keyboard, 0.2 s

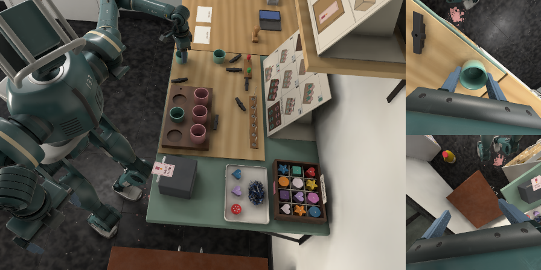R -299 715 208, 0 100 0, 48 0 88, 110. L -55 992 1055, 1 100 0, -36 0 93, 55. Base. Camera 1031, 3 84 54, 100 -4 0

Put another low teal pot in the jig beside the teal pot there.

L> d1 r7 s4 x6
